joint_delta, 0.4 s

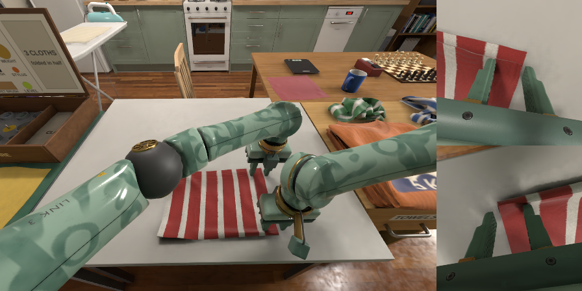R joints 111 40 -116 134 99 -80 115, 376 -138 778, 1 5 -100, -5 100 5, 35. L joints 88 -21 -80 45 102 -114 -75, 538 -128 778, 1 7 -100, 6 -100 -7, 35. Torso joints 198. Base. Head 0 46. Camera 212 0 1231, 70 0 -72, 0 -100 0

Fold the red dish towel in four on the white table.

R497499499498496501499500 L495499498495493507494500 B500500500
